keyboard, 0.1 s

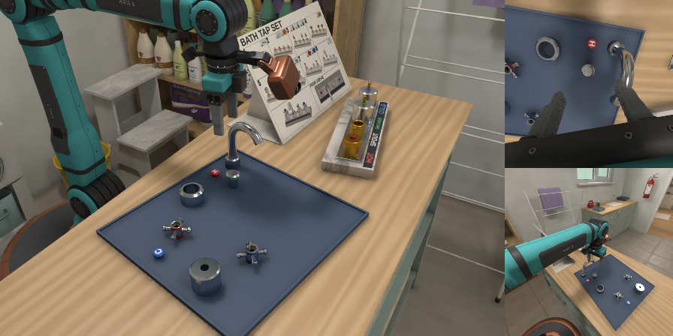R -63 475 851, 0 100 1, 33 -1 94, 68. Base. Camera 652, -1 58 82, 100 1 0

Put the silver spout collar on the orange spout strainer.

> a18 f14 s12
